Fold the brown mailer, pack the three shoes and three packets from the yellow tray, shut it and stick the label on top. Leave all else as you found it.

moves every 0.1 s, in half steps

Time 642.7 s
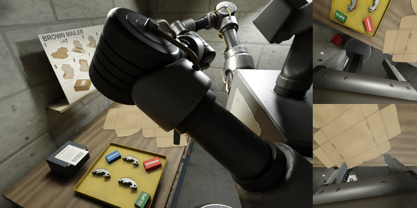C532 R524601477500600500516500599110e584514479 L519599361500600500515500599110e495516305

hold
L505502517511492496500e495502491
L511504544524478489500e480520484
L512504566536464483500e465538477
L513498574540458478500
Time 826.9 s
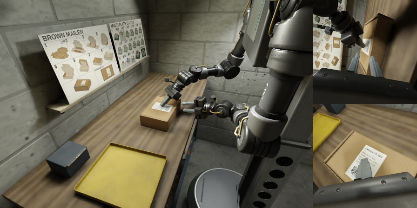C532 R505631457435571473461500592000e612589497 L535622440420528554523596484030e579593344

R499510502
R506496499
R517484495
R538484484
R554496476 L500500500
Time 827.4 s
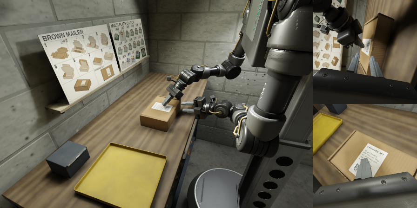C532 R509629455435571473461500592000e615589497 L535622440420527554523596484030e579593345

R545514482
R522524492
hold
R498512499
hold
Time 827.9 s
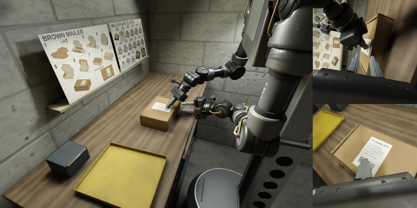C532 R514632453434570472461500592000e621590496 L535622440420527554522596485030e579593345

hold
R504462514497518500524 L485478458500502500525e497496449
R515418532496534502540 L472452417500502500540e490490403
R533404564493544505540 L462436383500500500540e475480376
R554430593495544503540 L465432383502500501540
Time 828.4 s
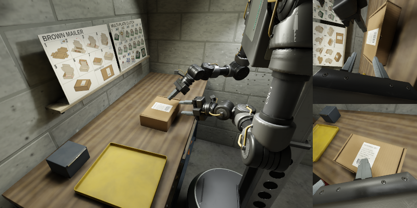C532 R518619461429569485481502598000e627590495 L530614425421528554523596484055e577591331

R568454617493544505540 L465436389502500501540
R569462626495544506540 L469444407502500501537
R569468628495544506540 L479464440
R571466627496542505540
R570468618496540505540
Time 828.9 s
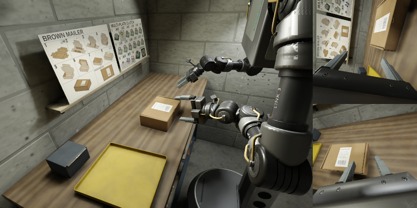C532 R533611487425566505512506599058e649586501 L525605409421527555523596485100e572585312

R562472605496536505540 L500500500
R540482569498524503528
R517490534
L498500499
hold
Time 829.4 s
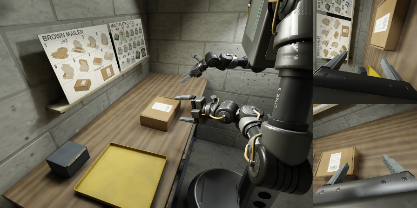C532 R541607501425565516528509596100e658581504 L525605409421527555522596485100e572585312

hold
hold
hold
hold
hold
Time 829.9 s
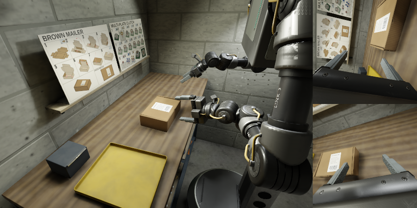C532 R541607501425565516528508596100e658582504 L525605409421527555522596485100e572585312

hold
R500500500
hold
hold
hold
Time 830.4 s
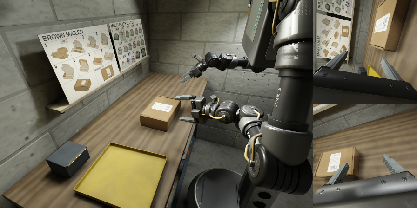C532 R541607501425565516528508596100e658582504 L525605409421527555522596485100e572585312

hold
hold
hold
hold
hold
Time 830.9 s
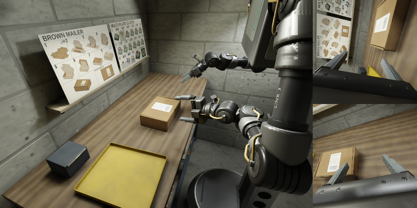C532 R541607501425565516528508596100e658582504 L525605409421527555522596485100e572585312

done
